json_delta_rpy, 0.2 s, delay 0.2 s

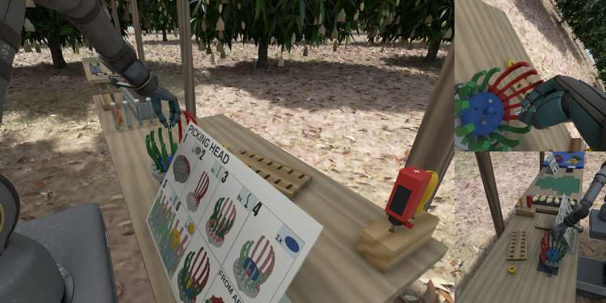R 387 380 230, 3 -9 -100, 95 31 0, 5, tips 12 31 104, 20 50 105, 5 47 105. Base. Camera 210 -277 479, 43 78 -46, 87 -49 0

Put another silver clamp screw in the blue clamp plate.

{"arm": {"position": {"x": 13.9, "y": -5.2, "z": -28.1}, "rotation": {"roll": 0.3, "pitch": -0.3, "yaw": 2.2}, "grip": 0.03}}
